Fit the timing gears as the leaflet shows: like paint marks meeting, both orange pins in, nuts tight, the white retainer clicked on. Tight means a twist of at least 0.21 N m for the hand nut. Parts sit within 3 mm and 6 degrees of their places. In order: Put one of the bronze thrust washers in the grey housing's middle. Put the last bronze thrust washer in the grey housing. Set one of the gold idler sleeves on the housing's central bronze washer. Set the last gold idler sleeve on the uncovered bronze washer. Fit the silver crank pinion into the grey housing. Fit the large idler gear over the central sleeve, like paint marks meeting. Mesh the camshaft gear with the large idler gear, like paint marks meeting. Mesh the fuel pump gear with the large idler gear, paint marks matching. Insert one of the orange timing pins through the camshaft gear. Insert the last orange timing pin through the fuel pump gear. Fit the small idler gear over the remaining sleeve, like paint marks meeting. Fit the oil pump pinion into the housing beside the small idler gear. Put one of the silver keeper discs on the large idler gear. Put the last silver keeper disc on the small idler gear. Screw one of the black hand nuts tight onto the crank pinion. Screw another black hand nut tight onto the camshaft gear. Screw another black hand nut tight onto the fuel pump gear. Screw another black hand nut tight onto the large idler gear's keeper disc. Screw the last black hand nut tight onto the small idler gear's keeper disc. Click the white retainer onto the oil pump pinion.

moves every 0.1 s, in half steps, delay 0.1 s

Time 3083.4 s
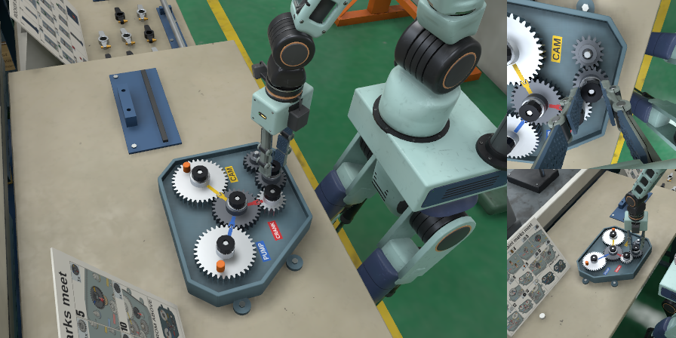C549 R524679410500600500572500570031e570535416

hold
hold
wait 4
R500500500500500500478
hold
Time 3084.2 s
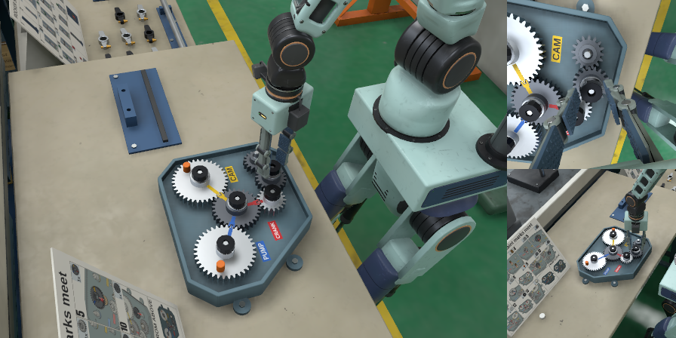C549 R524679410500600500572500570040e570535416

hold
hold
hold
hold
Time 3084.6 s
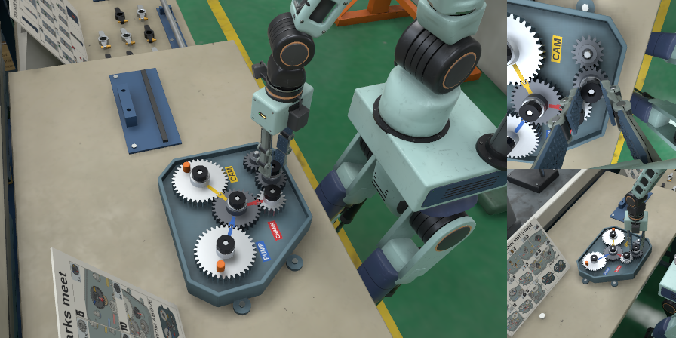C549 R524679410500600500572500570032e570535416

hold
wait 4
R500500500500500500514
R500500500500500500509
hold
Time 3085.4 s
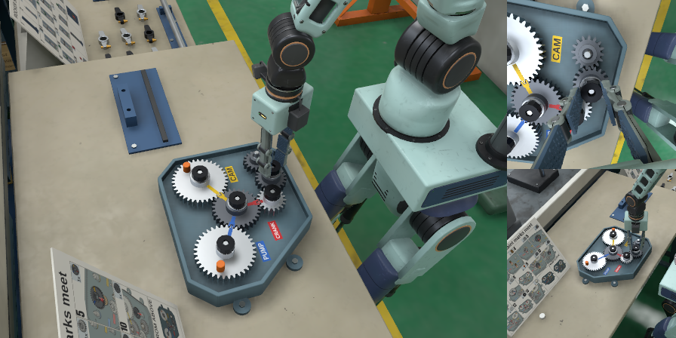C549 R524679410500600500572500570036e570535416

hold
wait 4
R500500500500500500478
hold
hold
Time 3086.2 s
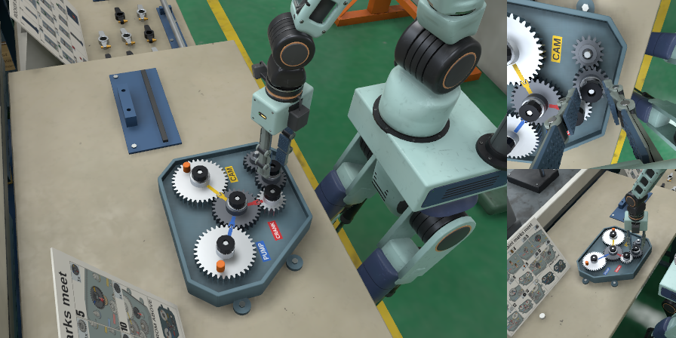C549 R524679410500600500572500570035e570535416

hold
hold
hold
hold
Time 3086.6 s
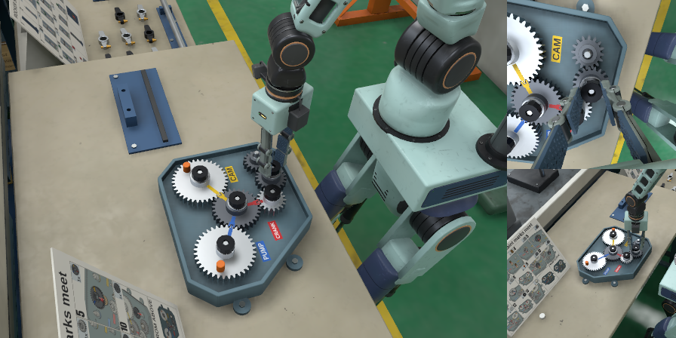C549 R524679410500600500572500570031e570535416

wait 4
R500500500500500500515
R500500500500500500509
hold
hold
hold
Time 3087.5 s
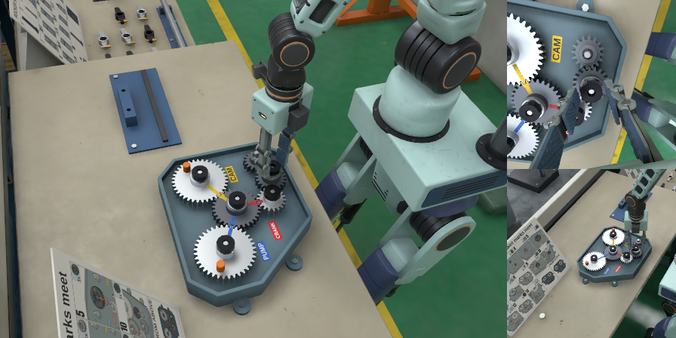C549 R524679410500600500572500570040e570535416

hold
hold
hold
R500500500500500500478
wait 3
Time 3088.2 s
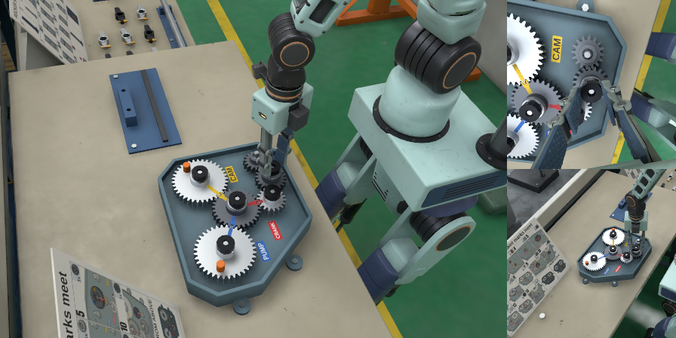C549 R524679410500600500572500570032e570535416

hold
hold
hold
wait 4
R500500500500500500515
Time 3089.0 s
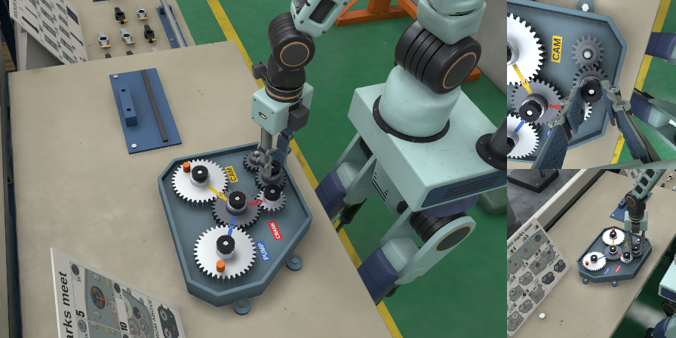C549 R524679410500600500572500570031e570535416

R500500500500500500509
hold
hold
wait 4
R500500500500500500478
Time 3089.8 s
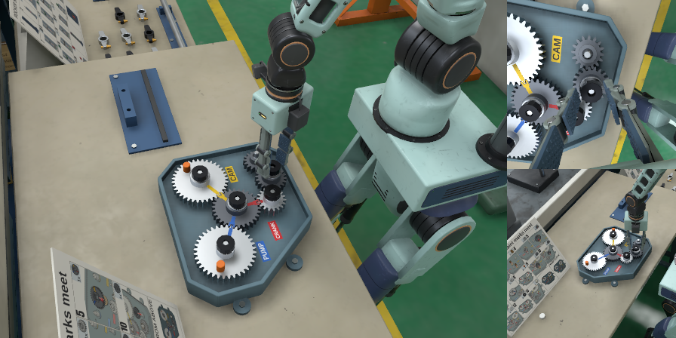C549 R524679410500600500572500570040e570535416

hold
hold
hold
hold
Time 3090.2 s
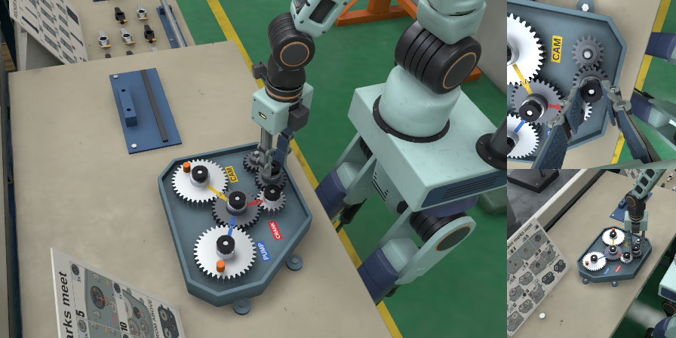C549 R524679410500600500572500570032e570535416

hold
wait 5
R500500500500500500514
R500500500500500500509
hold
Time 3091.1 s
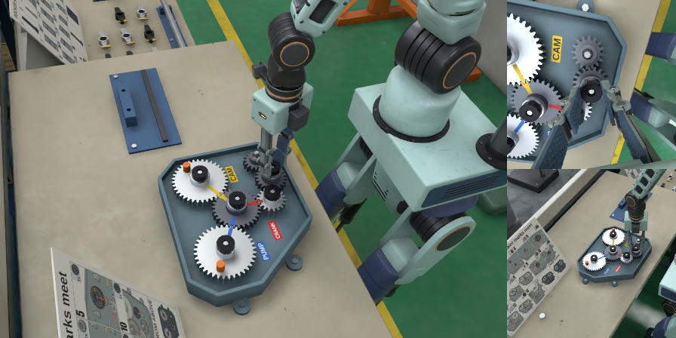C549 R524679410500600500572500570032e570535416

hold
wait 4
R500500500500500500478
hold
hold
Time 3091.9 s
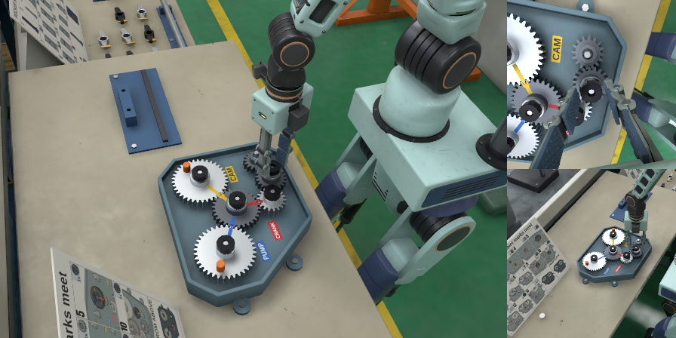C549 R524679410500600500572500570038e570535416

hold
hold
hold
hold
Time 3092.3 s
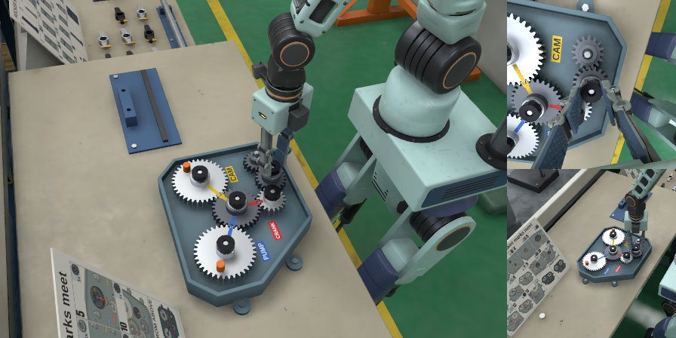C549 R524679410500600500572500570031e570535416

hold
hold
hold
hold
R500500500500500500514
R500500500500500500509
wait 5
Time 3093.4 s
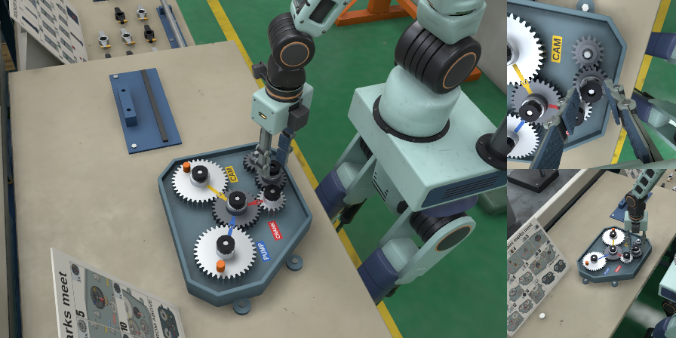C549 R524679410500600500572500570040e570535416

hold
hold
hold
R500500500500500500478
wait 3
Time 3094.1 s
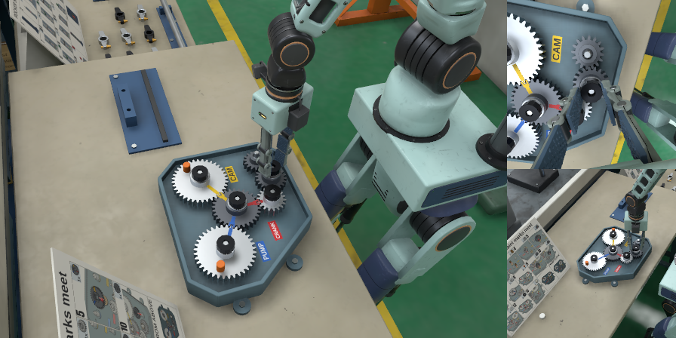C549 R524679410500600500572500570032e570535416

hold
hold
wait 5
R500500500500500500515
R500500500500500500509
